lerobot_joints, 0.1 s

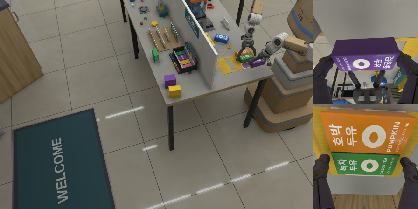R joints 100 2 -122 72 -50 20 -16, 452 -58 791, 0 21 -98, -100 -3 0, 126, tips 0 -75 146, 0 73 147. L joints 99 20 -100 84 -62 15 -20, 451 78 875, 2 -39 -92, 100 2 1, 98, tips 0 57 146, 0 -57 147. Torso joints 436. Base. Camera 1429 1253 2342, -12 -57 -81, -96 27 -5
{"right_j1.pos": 99.6, "right_j2.pos": 1.6, "right_j3.pos": -121.7, "right_j4.pos": 71.6, "right_j5.pos": -49.9, "right_j6.pos": 19.7, "right_j7.pos": -16.1, "right_grip.pos": 100, "right_thumb_x.pos": 0.0, "right_thumb_y.pos": -74.6, "right_thumb_z.pos": 146.4, "right_index_x.pos": 0.0, "right_index_y.pos": 73.4, "right_index_z.pos": 146.9, "left_j1.pos": 99.3, "left_j2.pos": 19.8, "left_j3.pos": -99.7, "left_j4.pos": 84.5, "left_j5.pos": -61.6, "left_j6.pos": 15.2, "left_j7.pos": -20.1, "left_grip.pos": 78, "left_thumb_x.pos": 0.0, "left_thumb_y.pos": 57.5, "left_thumb_z.pos": 146.5, "left_index_x.pos": 0.0, "left_index_y.pos": -57.3, "left_index_z.pos": 147.1, "t1.pos": 436.2, "forward.pos": 0.0, "left.pos": 0.0, "turn_left.pos": 0.0}

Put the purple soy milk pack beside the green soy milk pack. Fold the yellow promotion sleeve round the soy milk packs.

{"right_j1.pos": 99.8, "right_j2.pos": 1.9, "right_j3.pos": -121.5, "right_j4.pos": 72.0, "right_j5.pos": -50.0, "right_j6.pos": 19.7, "right_j7.pos": -16.0, "right_grip.pos": 100, "right_thumb_x.pos": 0.0, "right_thumb_y.pos": -68.6, "right_thumb_z.pos": 146.4, "right_index_x.pos": 0.0, "right_index_y.pos": 68.4, "right_index_z.pos": 146.9, "left_j1.pos": 99.2, "left_j2.pos": 19.5, "left_j3.pos": -99.8, "left_j4.pos": 84.3, "left_j5.pos": -61.6, "left_j6.pos": 15.2, "left_j7.pos": -20.1, "left_grip.pos": 66, "left_thumb_x.pos": 0.0, "left_thumb_y.pos": 48.8, "left_thumb_z.pos": 147.0, "left_index_x.pos": 0.0, "left_index_y.pos": -42.0, "left_index_z.pos": 148.0, "t1.pos": 436.3, "forward.pos": 0.0, "left.pos": 0.0, "turn_left.pos": 0.0}
